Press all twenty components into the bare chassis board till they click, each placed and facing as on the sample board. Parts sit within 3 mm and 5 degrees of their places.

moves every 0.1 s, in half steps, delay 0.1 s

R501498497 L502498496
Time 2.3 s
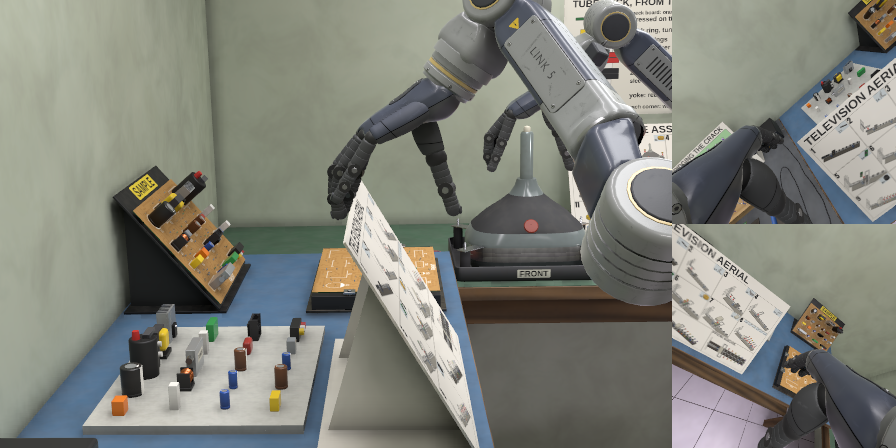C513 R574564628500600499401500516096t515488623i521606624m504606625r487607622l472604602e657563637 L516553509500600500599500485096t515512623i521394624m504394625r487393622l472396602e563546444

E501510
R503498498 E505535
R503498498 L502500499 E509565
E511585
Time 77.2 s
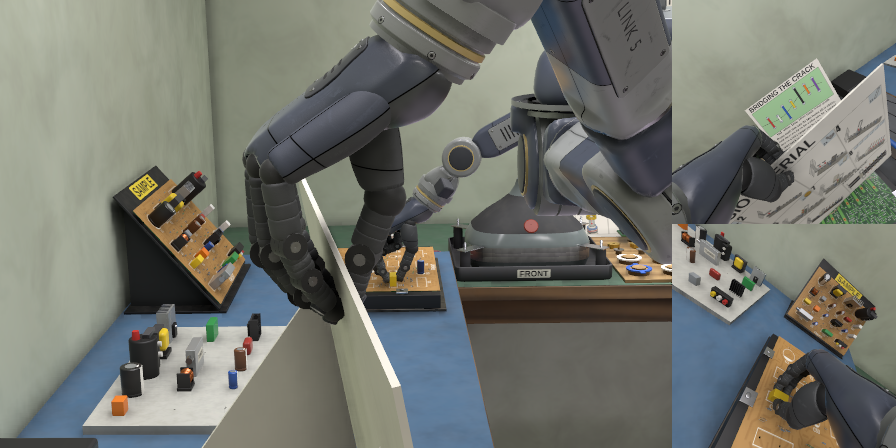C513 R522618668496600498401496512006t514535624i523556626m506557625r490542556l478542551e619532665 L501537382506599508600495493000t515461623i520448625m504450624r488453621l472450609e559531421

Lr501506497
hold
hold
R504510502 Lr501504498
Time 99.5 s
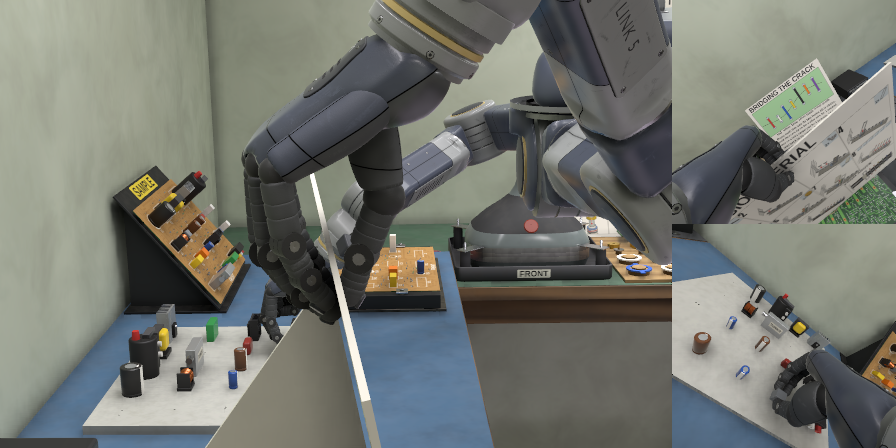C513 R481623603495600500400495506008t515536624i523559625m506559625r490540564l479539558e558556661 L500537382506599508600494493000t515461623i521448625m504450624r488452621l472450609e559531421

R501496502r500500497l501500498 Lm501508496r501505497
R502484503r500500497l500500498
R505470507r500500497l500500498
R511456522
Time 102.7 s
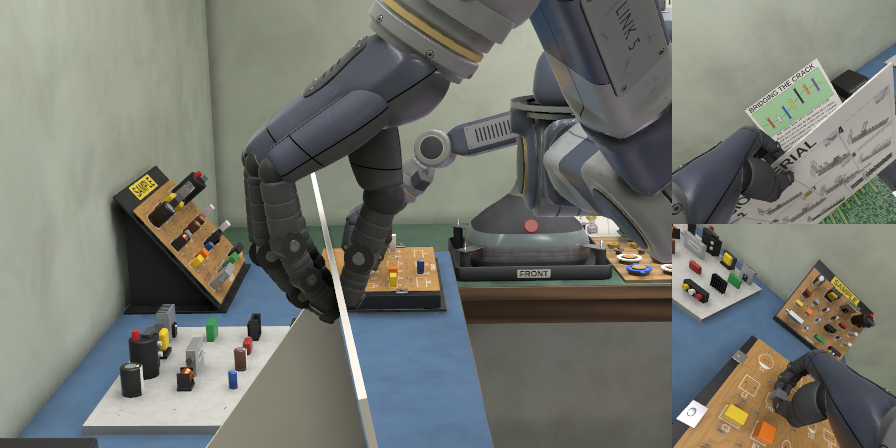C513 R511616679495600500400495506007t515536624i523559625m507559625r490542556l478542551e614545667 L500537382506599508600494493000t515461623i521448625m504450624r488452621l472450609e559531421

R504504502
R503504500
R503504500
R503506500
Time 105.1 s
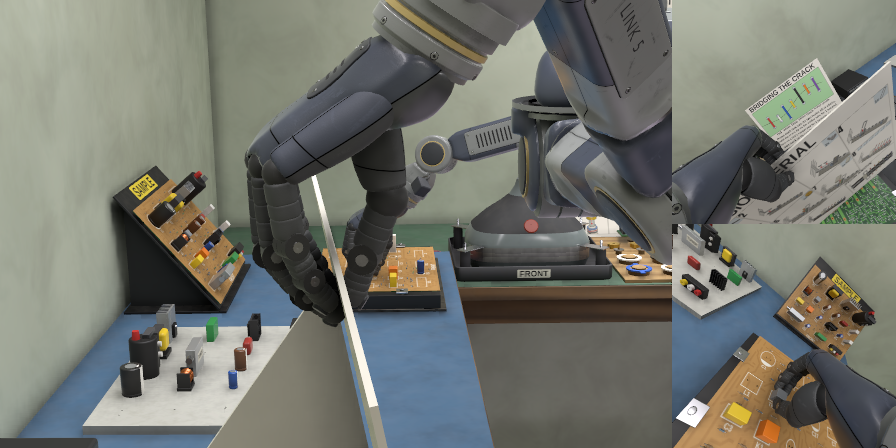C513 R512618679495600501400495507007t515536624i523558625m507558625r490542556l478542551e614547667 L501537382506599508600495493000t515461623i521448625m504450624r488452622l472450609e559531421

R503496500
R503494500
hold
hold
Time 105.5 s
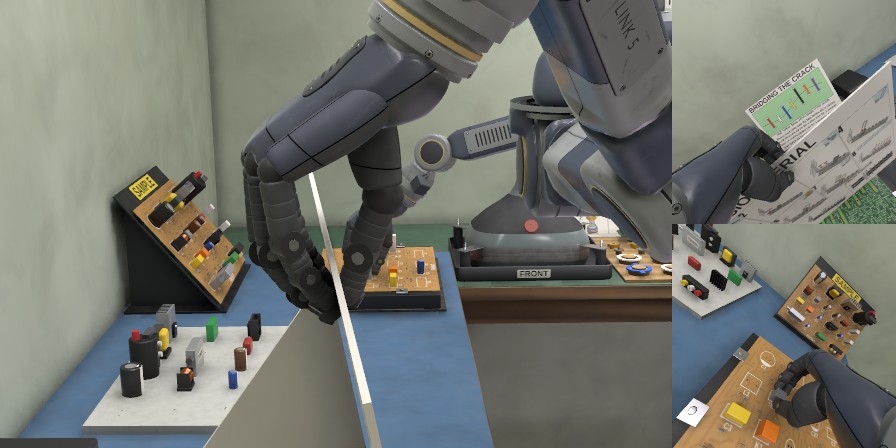C513 R512618680495600500400495507007t515536624i523559625m507559625r490542556l478542551e614547667 L500537382506599508600494493000t515461623i521448625m504450624r488452622l472450609e559531421

R502496499t501511497i499495499m499495498e498490501
R502498499t499500500i500499500m500499500
R503500500t500499500i500501500m500501500
R503502500t500498500i500503500m500503500
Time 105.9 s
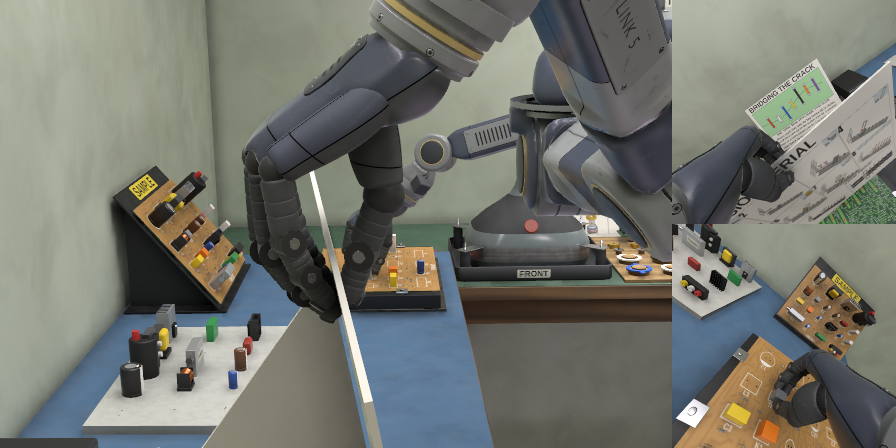C513 R512618679495600501400495507010t515534625i524560626m507560626r490542556l478542551e614546667 L501537382506599508600494493000t515461623i521448625m504450624r488452622l472450609e559531421

Rt500497499i500504499m500504499
Rt500496500i500504500m500504500
Ri500502500r500499502l500499501
Rr500497503l501498505
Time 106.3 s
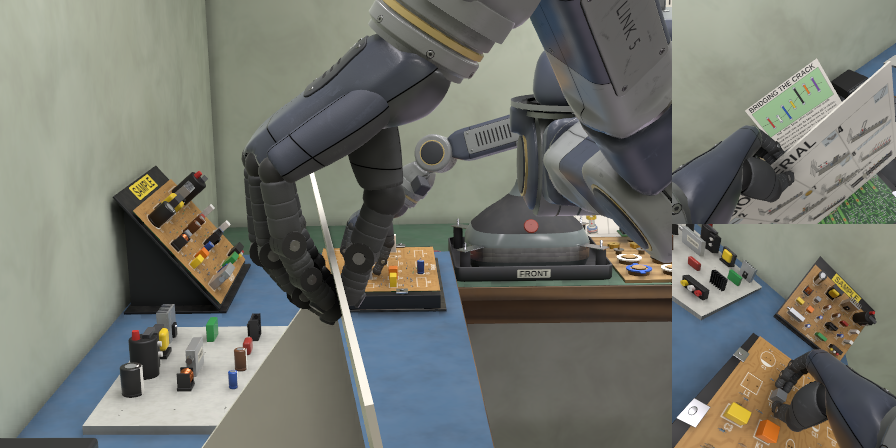C513 R512618679495600501400495507018t515530624i524564625m507564625r490542557l478542551e614546667 L500537382506599508600494493000t515461623i521448625m504450624r488452622l472450609e559531421

R503498500m499500500r500499506l500499503
R502486496500498500500r500500504l501498505
R498472487500494500500r500499503l500499504
R491464467500484500500r500500502
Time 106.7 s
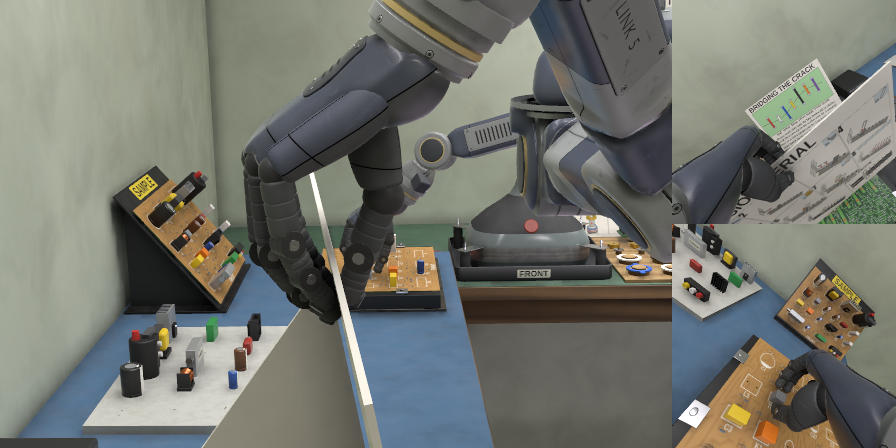C513 R511615678495600501400495505019t515530625i524564625m506564625r490540562l479539557e614545667 L500537382506599508600494493000t515461623i521448625m504450624r488452622l472450609e559531421

R485462444500472500500t500496500i500504500m500503500r500500502l500500502
R479466419500460500500t500495500i500505500m500505500r500500502e477496506
R473470399498452501500i500505500r500500502l501500501e467500509
R468476390497448500500e454508511
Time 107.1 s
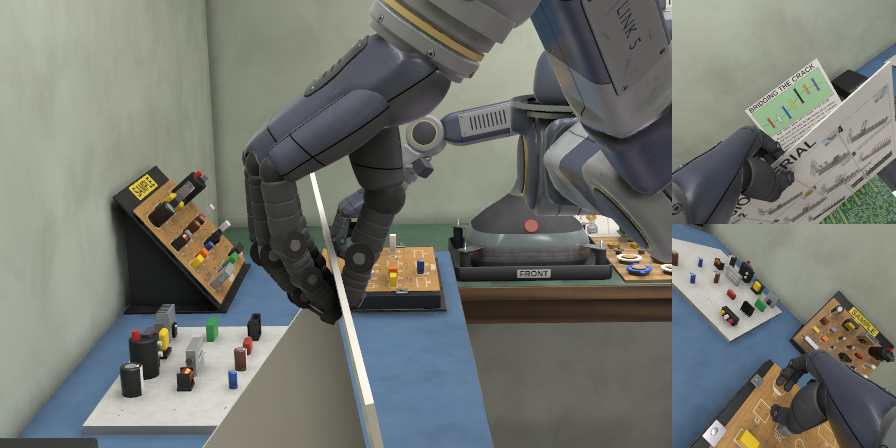C513 R506607661495600499403495476028t515525625i524568625m506569625r490540565l478539559e610544669 L501537382506599508600494493000t515461623i521448625m504450624r488452622l472450609e559531421

R468484386499444498500r500501501e439512511
R467490384500444500500e428514509
R467492384498444501500e420518505
R467496384498444501500e410516500
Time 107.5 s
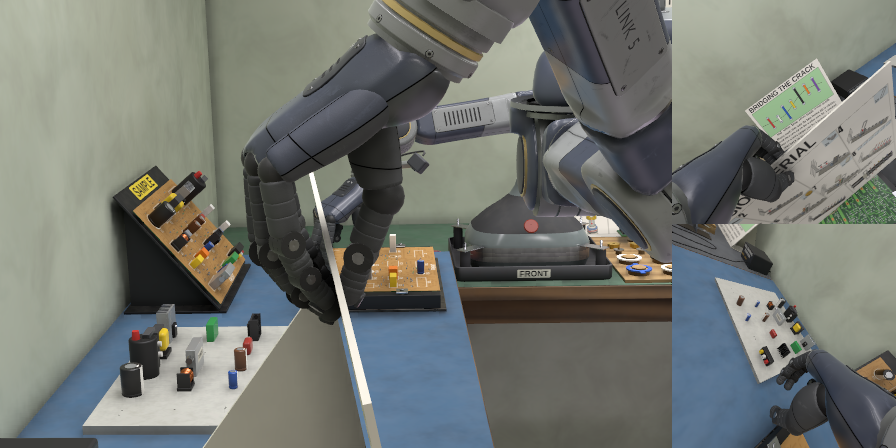C513 R498605635496600497421495438029t515525625i524569625m506569625r490540566l479539559e594547671 L500537382506599508600494493000t515461623i521448625m504450624r488452622l472450609e559531421

R467500384498444501500e399516493
R468504386500444500500e394516485
R468504386500444500500e388518474
R468506386498444501500e385516462
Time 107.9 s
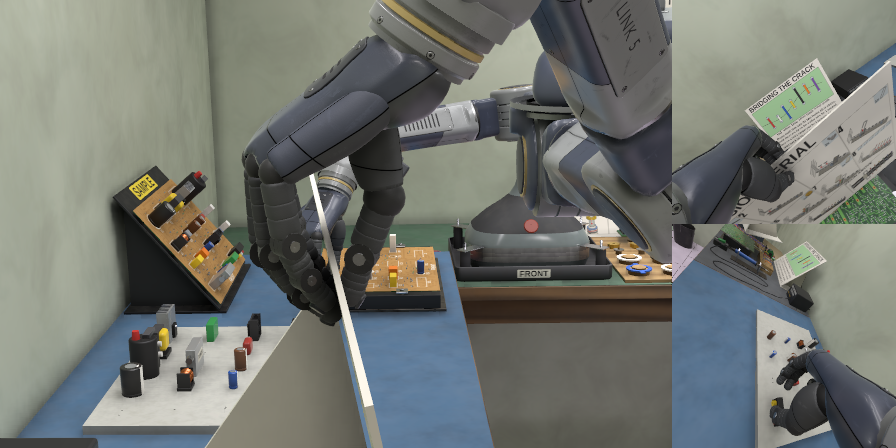C513 R490605609498600496455495411029t515525625i524569625m506569625r490540566l479539559e571550667 L500537382506599508600494493000t515461623i521448625m504450624r488452622l472450609e559531421

R468510386497446500500e383516449
R468512390498448501500e386520436
R470514399498452501500e400514431
R476518411500458500500
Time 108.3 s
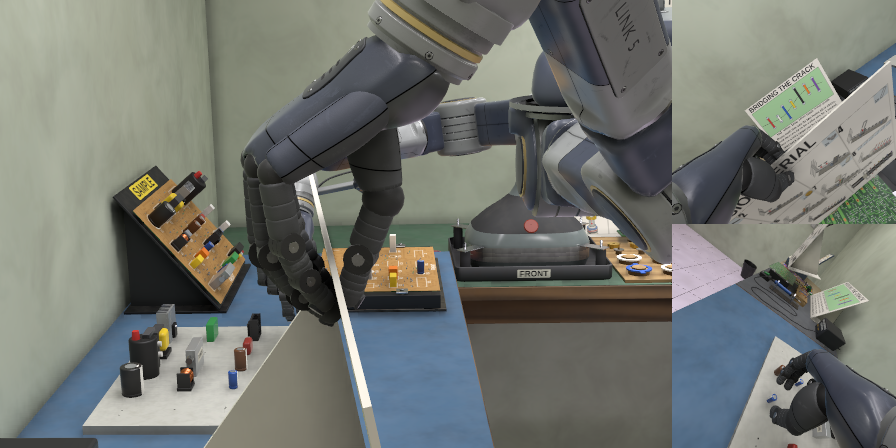C513 R483608585500600494493494400029t515525625i524569625m506569625r490540566l479539559e546553654 L500537382506599508600494493000t515461623i521448625m504450624r488452622l472450609e559531421

R480520426500464500500
R486520442498470501500
R489522456498478501500
R493520473501486502500
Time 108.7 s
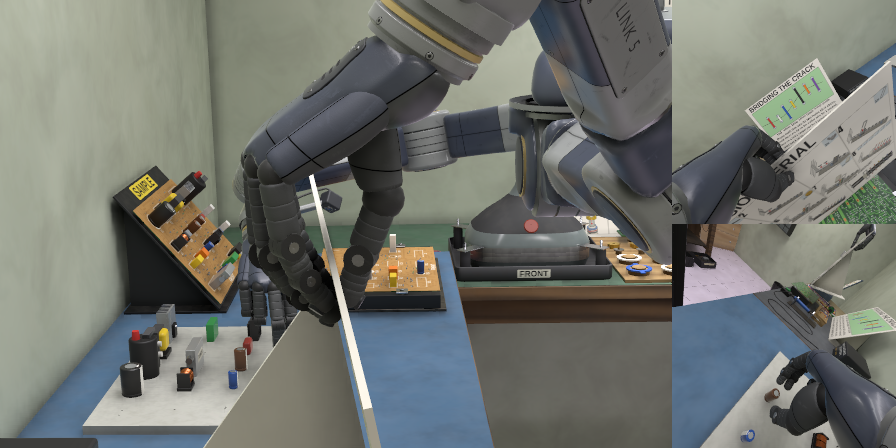C513 R479613571502600494517494402029t515525625i524569625m506569625r490540566l479539559e534557641 L500537382506599508600494493000t515461623i521448625m504450624r488452622l472450609e559531421

R498516487501494502500
R502510496
Re495496496
hold
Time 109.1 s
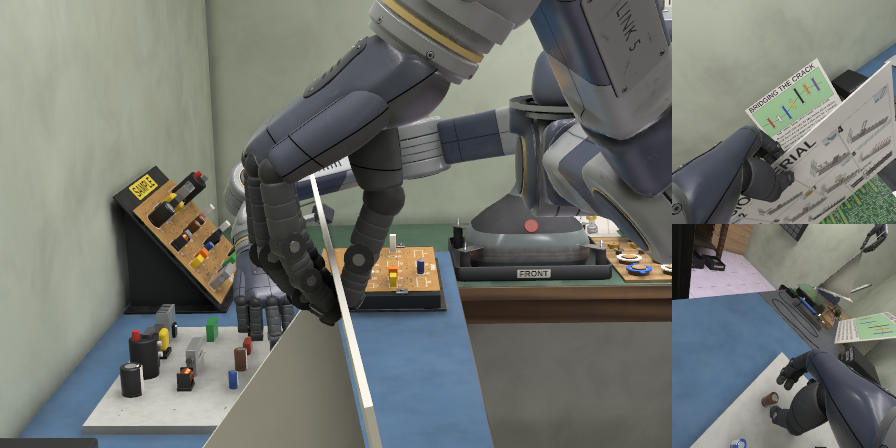C513 R478616569502600495520495402029t515525625i524569625m506569625r490540566l479539559e532557638 L501537382506599508600494493000t515461623i521448625m504450624r488452622l472450609e559531421

hold
R504510502498500501500 Lt502467482r501505497
R504520502497498502500
R504524502
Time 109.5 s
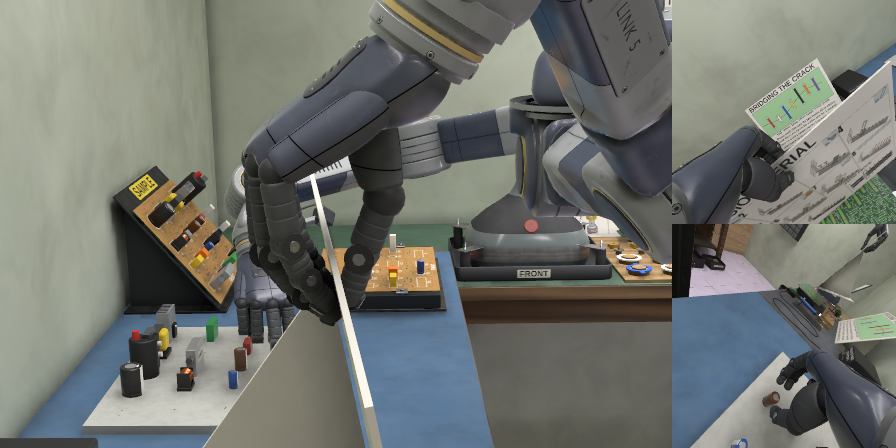C513 R478618569501600494520494402029t515525625i524569625m506569625r490540566l479539559e533559639 L500537382506599508600494493000t515461623i521448625m504450624r488452621l472450609e559531421

R502520503t500505500i500496500m500496500
R502516503t500506500i500495500m500495500
R503510500t500506500i500495500m500495500
R503504500t500505500i500495500m500495500
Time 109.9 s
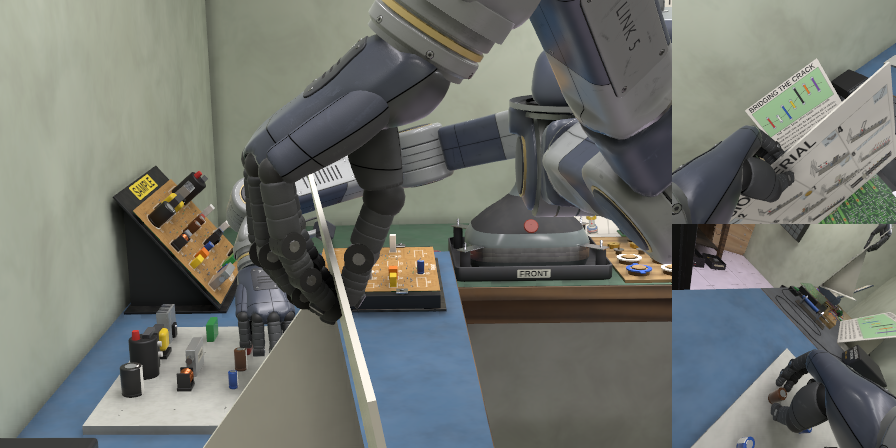C513 R478622569501600494520494402019t515530625i524565625m506565625r490540566l479539559e533561638 L500537382506599508600494493000t515461623i521448625m504450624r487452621l472450609e559531421

Rt500505500i500495500m500495500
Rt500505500i500495500m500495500
Rt500503500i500494500m500495500
Rt501504498i500498499m500498499
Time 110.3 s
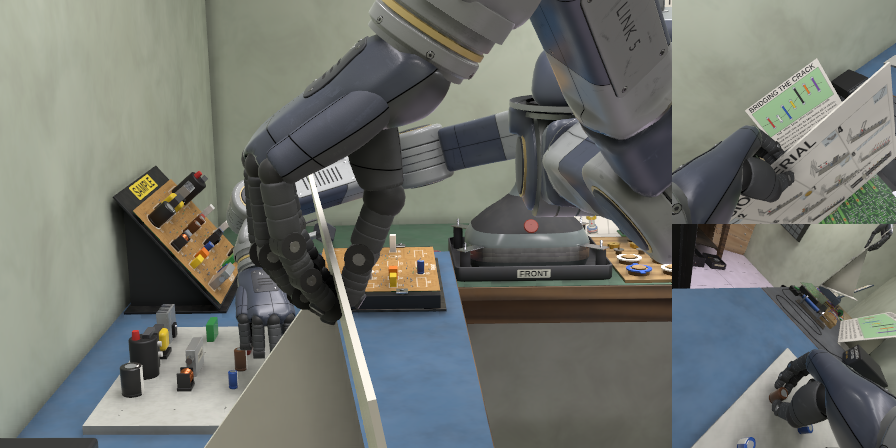C513 R478622569501600494520494402012t515533625i524560626m506560626r490540566l479539559e533561638 L501537382506599508600494493000t515461623i521448625m504450624r487452621l472450609e559531421

Rt501511496i499496498m500496497r500500499l500500499
Rt502518493i498494497m499494496r500500497l500500497
Rt502518494i498492497m499493497
R503496500r500500497l501500497
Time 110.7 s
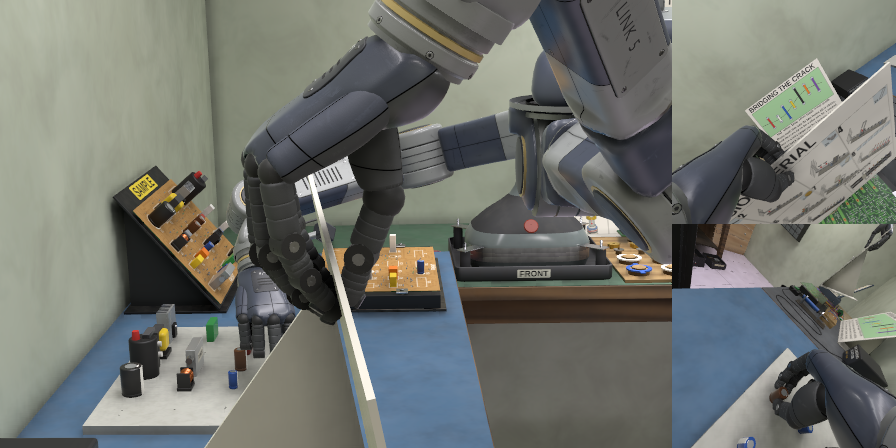C513 R478622569501600494520494402009t515535624i523561625m506560625r490540563l479539557e533561638 L500537382506599508600494493000t515461623i521448625m504450624r487452621l472450609e559531421

R502482503500502500500i499491497r500500497l501501498
R504468509500506500500m500493497l501501498e506480515
R511456529500520500500r500500497l500500498e523474540
R517452554500536500500e549474566
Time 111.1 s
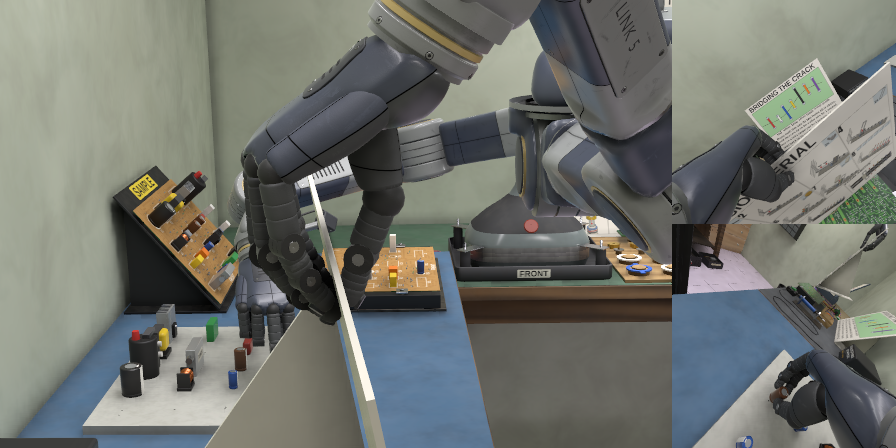C513 R479616572500600494513494401009t515536624i524560625m506559625r490540560l479540554e535558643 L500537382506599508600494493000t515461623i521448625m504450624r487452621l472450609e559531421

R522454580500552500500r500501497l500500498e576476583
R528462595500562500500e596474587
R530468601500568500500e608470580
R530474604500570500500r499501499l500501499e607468564
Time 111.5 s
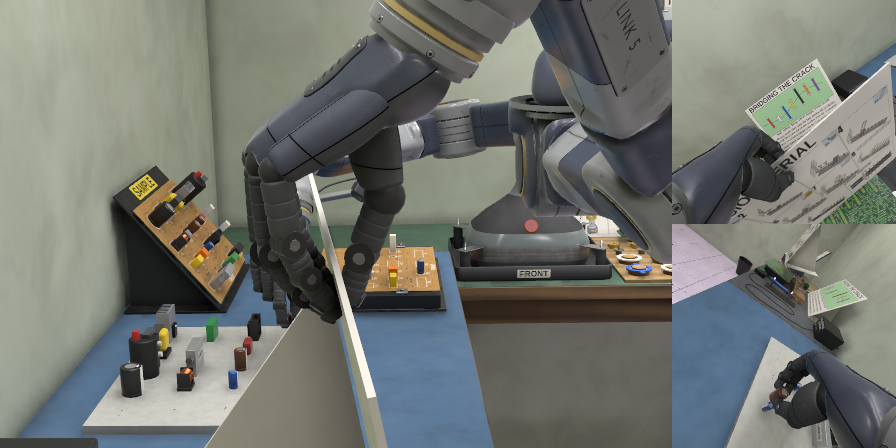C513 R484607591497600495469494405009t515536624i524560625m506559625r490541557l479540552e556552661 L501537382506599508600495493000t515461623i521448625m504450624r487452621l472450609e559531421

R529478602499570498500e609458553
R529482602499570498500
R530486604500570500500r500501499l500501499
R530488604500570500500e586442515
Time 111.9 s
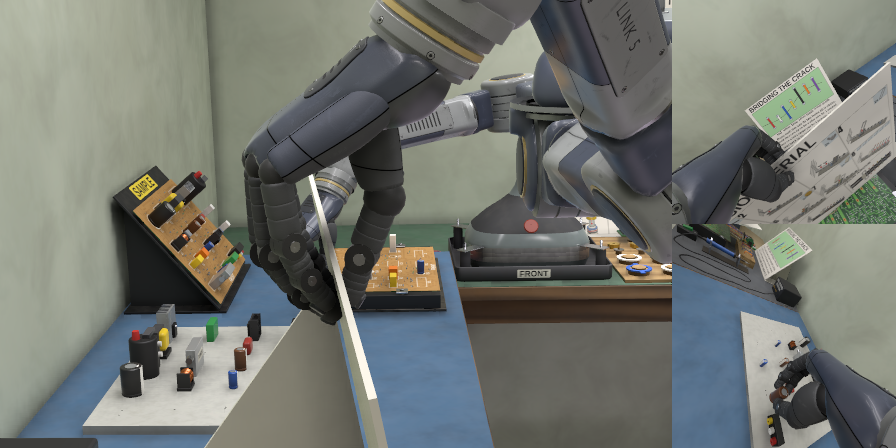C513 R490603614495600496424494435009t515536624i524560625m506559625r490542557l478541552e579543670 L500537382506599508600494493000t515461623i521448625m504450624r487452621l472450609e559531421

R530488604500570500500 Lt501466482i497525485m501510494
R528490605500572500500
R527494604500572500500e550434491
R527496604500570500500e539448489 Lm503508495r501504498
